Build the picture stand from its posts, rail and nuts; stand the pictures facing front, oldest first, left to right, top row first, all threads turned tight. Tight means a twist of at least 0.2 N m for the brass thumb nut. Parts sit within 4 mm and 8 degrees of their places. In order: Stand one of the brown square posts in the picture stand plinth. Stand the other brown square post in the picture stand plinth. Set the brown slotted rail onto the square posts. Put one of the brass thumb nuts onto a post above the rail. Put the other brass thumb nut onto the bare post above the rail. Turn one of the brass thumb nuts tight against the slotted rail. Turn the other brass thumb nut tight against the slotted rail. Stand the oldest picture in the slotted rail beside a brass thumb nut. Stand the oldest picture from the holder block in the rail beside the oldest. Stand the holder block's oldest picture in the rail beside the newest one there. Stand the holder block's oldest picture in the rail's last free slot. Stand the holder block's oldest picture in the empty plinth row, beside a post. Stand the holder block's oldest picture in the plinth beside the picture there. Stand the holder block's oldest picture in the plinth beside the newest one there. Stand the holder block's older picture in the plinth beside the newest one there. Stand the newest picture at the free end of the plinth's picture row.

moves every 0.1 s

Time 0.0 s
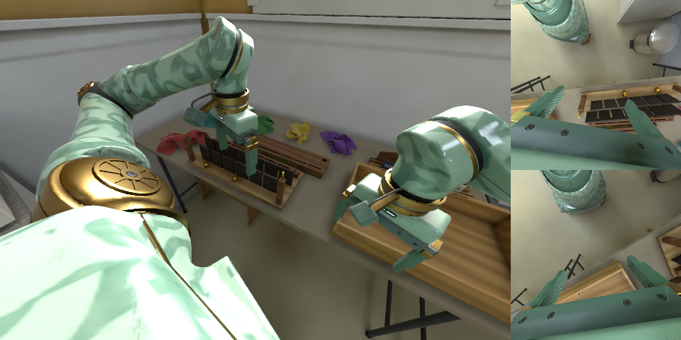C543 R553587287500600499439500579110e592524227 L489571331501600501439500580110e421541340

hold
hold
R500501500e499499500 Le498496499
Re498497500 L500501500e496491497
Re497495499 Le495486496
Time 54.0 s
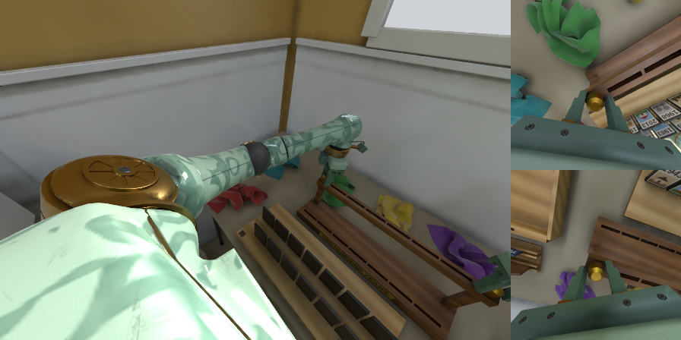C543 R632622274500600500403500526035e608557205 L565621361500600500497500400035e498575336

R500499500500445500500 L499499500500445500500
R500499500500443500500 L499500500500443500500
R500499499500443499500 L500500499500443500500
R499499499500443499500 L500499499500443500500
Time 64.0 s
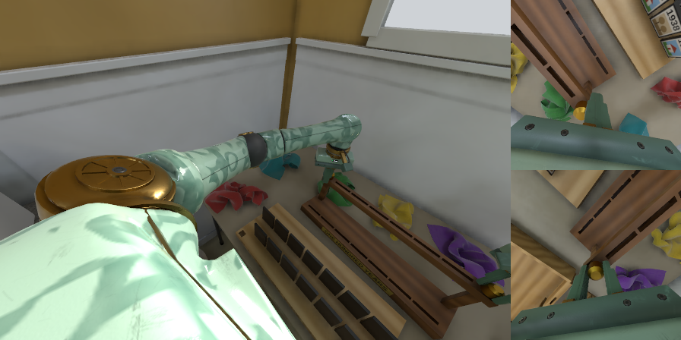C543 R632622274500600501494499600026e608544208 L565622361500600500403500524000e496570340

hold
R500500500500504500500 L500499500500504500500
R500500500500521500500 L499499500501523500500
R500500499500540500500 L499499500500543499500
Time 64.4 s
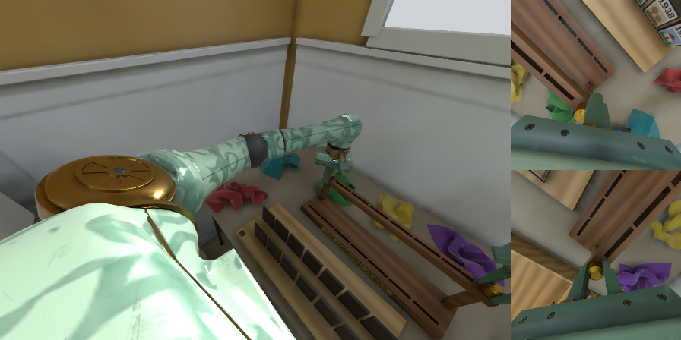C543 R632622274500600500514500599026e608545208 L565622361500600500410500544000e496570340

R500500499500549500500 L499500499500554499500
R500500499500551500500 L500500499500556500500
R500500499500551500500 L500499499500556500500
R500500499500552501500 L500499500500556500500
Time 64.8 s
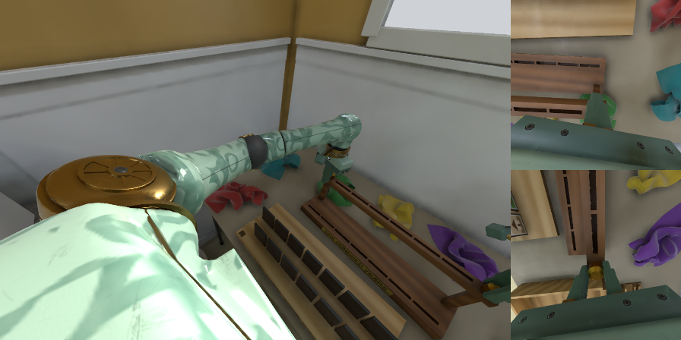C543 R632622274500600501577499564026e608546208 L565622361500600500470500595000e496571339

R500500499499552501500 L500500499500556499500
R500500499499551500500 L500500499500556499500
R499500499499551500500 L500500500500556500500
R499500499500551500500e500507498 L500499500500556500500
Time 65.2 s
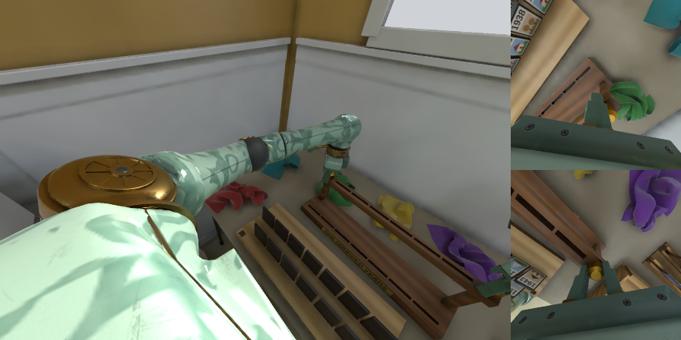C543 R632622274500600500600500495026e608547208 L566622361500600500548500588000e497573338

R500500499500552500500 L500499499500556499500
R500500499500552500500 L499500499500556499500
R500500499500551500500 L499500500500556500500
R500500499500551500500 L500499500500556500500
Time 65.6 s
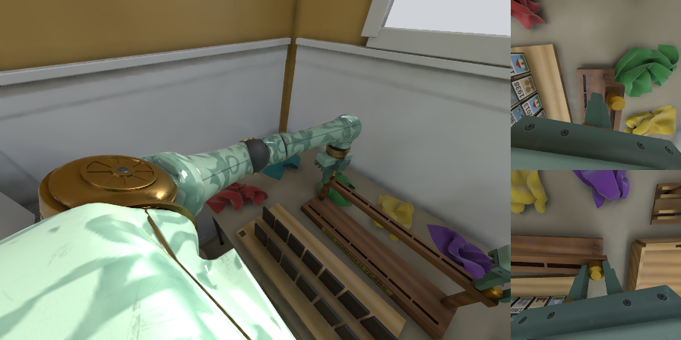C543 R632622274500600501570500429026e609549207 L566622361500600499597500525000e497573337

R500500499500551500500 L500499500500556499500
R500500499499551500500 L499500499500552499500
R499500499499551500500 L499499500501533499500
R499500499499548500500 L500499500501513500500
